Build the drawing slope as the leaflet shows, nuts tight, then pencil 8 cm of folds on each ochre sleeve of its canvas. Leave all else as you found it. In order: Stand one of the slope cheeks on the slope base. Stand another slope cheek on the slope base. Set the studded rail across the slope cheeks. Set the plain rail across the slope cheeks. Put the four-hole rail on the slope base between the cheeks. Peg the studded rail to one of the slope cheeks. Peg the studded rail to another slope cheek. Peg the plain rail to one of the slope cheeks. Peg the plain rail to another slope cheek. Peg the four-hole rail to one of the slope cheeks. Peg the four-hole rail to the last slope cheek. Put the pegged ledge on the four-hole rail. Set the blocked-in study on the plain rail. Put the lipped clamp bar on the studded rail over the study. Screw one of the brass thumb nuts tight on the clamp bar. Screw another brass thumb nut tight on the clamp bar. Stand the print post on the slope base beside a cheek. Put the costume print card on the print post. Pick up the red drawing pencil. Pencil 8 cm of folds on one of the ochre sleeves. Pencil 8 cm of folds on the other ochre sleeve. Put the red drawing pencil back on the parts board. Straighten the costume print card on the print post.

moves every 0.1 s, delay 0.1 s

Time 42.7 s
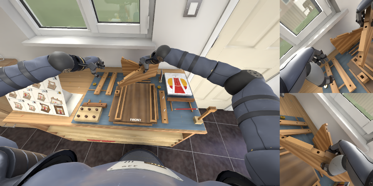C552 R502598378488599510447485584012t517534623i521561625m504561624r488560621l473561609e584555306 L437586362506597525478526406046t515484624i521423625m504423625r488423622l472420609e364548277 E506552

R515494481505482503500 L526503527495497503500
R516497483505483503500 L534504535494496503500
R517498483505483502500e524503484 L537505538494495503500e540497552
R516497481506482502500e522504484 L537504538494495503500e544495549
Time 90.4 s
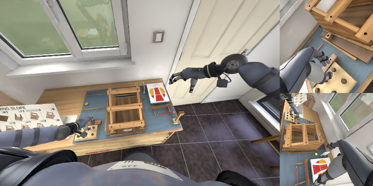C552 R552593337488599507413486547096t515488623i524606624m507607625r490540566l478539560e627553262 L405668309500600500478500402023t515472624i523434625m506434625r490460566l478461560e358559252 E506552

Le500504493
Le500507488
Le501509486
L500500500e501509486
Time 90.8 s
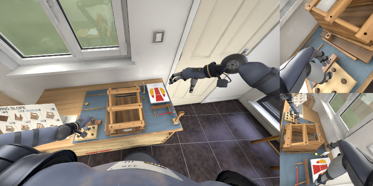C552 R552593337488599507413486547096t515488623i524606624m507607625r490540566l478539560e627553262 L406668309500600500478500402023t515472624i523434625m506434625r490460566l478461560e358562248 E506552

Le502511484
Le502511482
Le503512481
Le505515480
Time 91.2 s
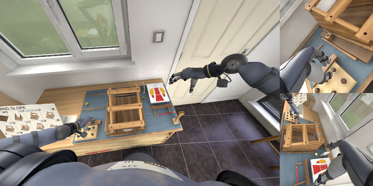C552 R552593337488599507413486547096t515488623i524606624m507607625r490540566l478539560e627553262 L405668309500600500478500402023t515472624i523434625m506434625r490460566l478461560e359567241 E506552

Le506515480
Le507516480
Le508517480
Le508515482
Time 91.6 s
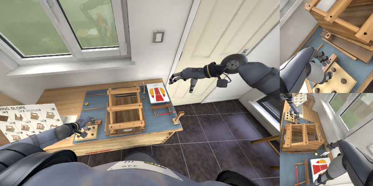C552 R552593338488599507413486547096t515488623i524606624m507607625r490540566l478539560e627553262 L405668309500600500478500402023t515472624i523434625m506434625r490460566l478461560e361572234 E506552

hold
hold
hold
L500507500
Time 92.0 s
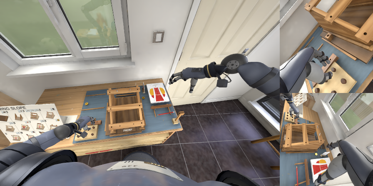C552 R552593338488599507413486547096t515488623i524606624m507607625r490540566l478539560e627553262 L406668309500600500478500402023t515472624i523434625m506434625r490460566l478461560e363576229 E506552

L500513500
L500515500
L500515500
L500513500
